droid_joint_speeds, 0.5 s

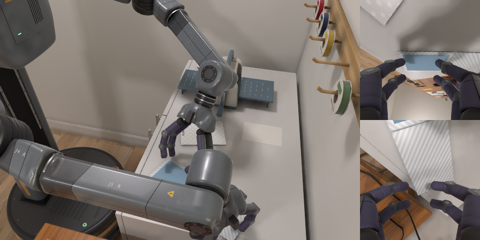R joints 58 35 -46 45 -116 76 131, 812 -337 826, 20 15 -97, 64 73 24, 44, tips 22 -32 156, 22 31 156, -22 31 156, -22 -31 156. L joints 80 10 -106 51 -49 64 2, 646 -163 853, -24 -52 -82, 91 -41 0, 70, tips 22 45 176, 22 -44 176, -22 -44 176, -22 44 176. Torso joints 635. Camera 793 -711 1512, -19 72 -66, 97 26 0

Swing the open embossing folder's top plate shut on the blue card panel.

[-0.01, -0.06, -0.01, -0.09, -0.01, -0.07, -0.03, 0.70, 0.000, 0.000, 0.000, 0.000, 0.000, 0.000, 0.000, 0.000, 0.000, 0.000, 0.000, 0.000, -0.04, -0.04, -0.08, -0.07, 0.07, -0.04, -0.08, 0.54, 0.000, 0.000, 0.000, 0.000, 0.000, 0.000, 0.000, 0.000, 0.000, 0.000, 0.000, 0.000, -0.002]
